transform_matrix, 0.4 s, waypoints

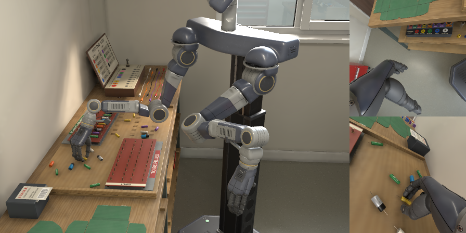R 556 -371 26, 0 0 -100, 96 30 0, 22, tips 15 28 124, 24 65 125, 6 65 125, -10 40 66, -21 39 59. L 341 380 134, -42 0 -91, -91 0 42, 96, tips 15 12 123, 21 -106 124, 4 -106 125, -13 -107 122, -28 -104 102. Base. Camera 1194 1031 965, -58 -68 -44, -76 65 -1
right matrix: -0.296 0.955 -0.003 0.556 0.955 0.296 0.001 -0.371 0.002 -0.003 -1.000 0.026; gripper: 0.022; thumb: 0.015 0.028 0.124; index: 0.024 0.065 0.125; middle: 0.006 0.065 0.125; ring: -0.010 0.040 0.066; little: -0.021 0.039 0.059
left matrix: 0.000 -0.906 -0.423 0.341 -1.000 -0.001 0.001 0.380 -0.002 0.423 -0.906 0.134; gripper: 0.096; thumb: 0.015 0.012 0.123; index: 0.021 -0.106 0.124; middle: 0.004 -0.106 0.125; ring: -0.013 -0.107 0.122; little: -0.028 -0.104 0.102
base: 0.000 0.000 0.000

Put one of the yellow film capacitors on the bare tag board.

right matrix: -0.297 0.955 -0.004 0.556 0.955 0.297 0.002 -0.371 0.003 -0.003 -1.000 0.026; gripper: 0.002; thumb: 0.015 0.032 0.124; index: 0.024 0.061 0.125; middle: 0.006 0.060 0.125
left matrix: 0.000 -0.906 -0.423 0.342 -1.000 -0.001 0.002 0.380 -0.002 0.423 -0.906 0.134
